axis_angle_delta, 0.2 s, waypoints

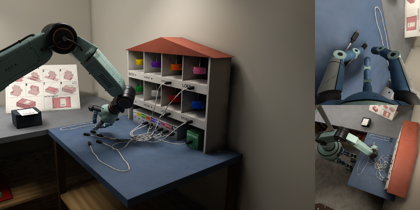R 494 183 46, -20 74 -65, 74 55 39, 22, tips 0 -19 146, 16 9 147, -17 9 146. Base. Camera -17 -975 454, 58 78 -24, 80 -59 1

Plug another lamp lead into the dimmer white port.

position: -0.7 1.6 -1.2; rotation: 0.00 0.00 1.00 0.5; gripper: 2.2; thumb: 0.0 0.0 0.0; index: 0.0 0.1 0.0; middle: 0.0 0.0 0.0
base: 0.0 0.0 0.0
